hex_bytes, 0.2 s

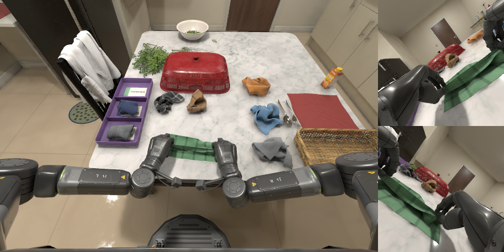R 112 603 331, -3 81 59, -4 -59 81, 0, tips 15 47 121, 25 54 125, 5 56 124, -13 51 122, -28 53 109. L -79 604 351, 15 81 57, -20 59 -79, 0, tips 17 -45 122, 22 -58 125, 5 -57 124, -13 -53 121, -28 -55 109. Base. Head 0 52. Camera 641, 0 80 60, 100 0 0

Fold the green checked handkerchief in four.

7F08B27A183B7DB807FFF8008008008008008008008008008008008008008008007F67437AA7C07F5808FFF800800800800800800800800800800800800800800800800800800800800
